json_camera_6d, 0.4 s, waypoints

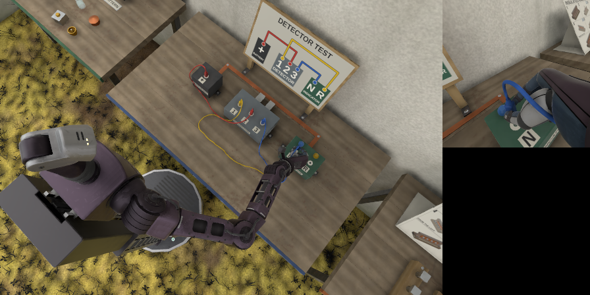R 319 6 1126, 15 -55 82, 98 20 -5, 4, tips 12 27 104, 13 49 105, 6 37 53, -8 36 47, -18 35 43. Base. Camera 1204, 1 -27 -96
{"arm": {"position": [0.319, 0.006, 1.126], "rotation": [0.133, -0.813, -0.566, 0.979, 0.197, -0.053], "gripper": 0.004, "thumb": [0.012, 0.027, 0.104], "index": [0.013, 0.049, 0.105], "middle": [0.006, 0.037, 0.053], "ring": [-0.008, 0.036, 0.047], "little": [-0.018, 0.035, 0.043]}, "base": [0.000, 0.000, 0.000]}

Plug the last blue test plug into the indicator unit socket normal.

{"arm": {"position": [0.319, 0.010, 1.142], "rotation": [0.130, -0.813, -0.568, 0.979, 0.196, -0.057], "gripper": 0.000, "thumb": [0.013, 0.037, 0.101], "index": [0.015, 0.038, 0.101], "middle": [0.006, 0.037, 0.053], "ring": [-0.008, 0.036, 0.046], "little": [-0.018, 0.035, 0.043]}, "base": [0.000, 0.000, 0.000]}
